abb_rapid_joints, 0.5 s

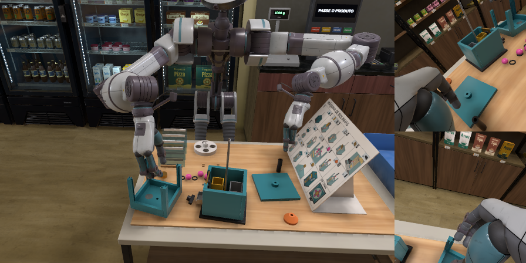R joints 90 39 -48 87 56 -88 55, 863 -224 202, -14 29 -95, 94 -25 -22, 35, tips 21 31 153, 33 86 155, 9 85 155. L joints 129 74 -112 130 61 -51 47, 609 261 145, 0 -1 -100, -94 34 0, 35, tips 21 -20 153, 21 -96 155, 9 -55 93. Torso joints 456. Base. Camera 1608 -92 764, -87 -1 -50, -2 100 1
T_ROB_R: MoveAbsJ [89.9,39.3,-47.5,87.5,55.7,-87.9,54.8], vmax, fine, tool0;
T_ROB_R: g_MoveTo 34.5;
T_ROB_R: Set_thumb [21.4,30.7,153.4];
T_ROB_R: Set_index [33.2,86.1,154.6];
T_ROB_R: Set_middle [9.1,85.2,154.6];
T_ROB_L: MoveAbsJ [128.6,73.7,-112.2,129.7,60.6,-51.4,47.1], vmax, fine, tool0;
T_ROB_L: g_MoveTo 34.6;
T_ROB_L: Set_thumb [21.2,-20.1,153.2];
T_ROB_L: Set_index [21.2,-95.7,154.7];
T_ROB_L: Set_middle [8.5,-54.6,92.8];
Set_torso [455.9];
Set_base [0.0,0.0,0.0];

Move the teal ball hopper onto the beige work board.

T_ROB_R: MoveAbsJ [89.2,37.8,-49.9,77.4,56.0,-84.8,47.8], vmax, fine, tool0;
T_ROB_R: g_MoveTo 20.7;
T_ROB_R: Set_thumb [22.0,37.7,152.4];
T_ROB_R: Set_index [33.2,81.8,154.1];
T_ROB_R: Set_middle [9.0,80.7,154.0];
T_ROB_L: MoveAbsJ [128.5,74.5,-112.2,130.3,60.3,-51.7,46.4], vmax, fine, tool0;
T_ROB_L: Set_thumb [21.5,-20.1,153.3];
T_ROB_L: Set_index [21.1,-95.0,154.7];
T_ROB_L: Set_middle [8.5,-54.6,93.0];
Set_torso [457.0];
